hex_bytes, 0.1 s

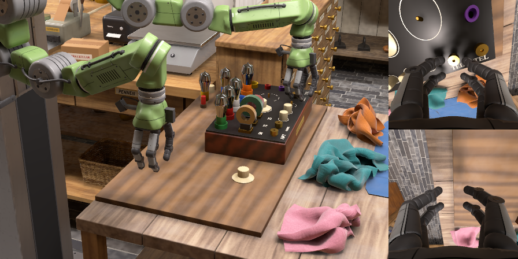R -95 671 1255, 0 100 0, 37 0 93, 40, tips 18 -28 146, 18 28 146, -18 28 146, -18 -28 146. L 327 715 1767, 5 100 -5, 69 0 72, 31, tips 18 23 146, 18 -24 147, -18 -23 147, -18 24 147. Base. Camera 821, 0 43 90, 100 0 0

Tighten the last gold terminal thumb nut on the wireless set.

800800800800800800AE98008008008008008008008008008008008008068298097D47FE5BDC11800800800800800800800800800800800800800800800
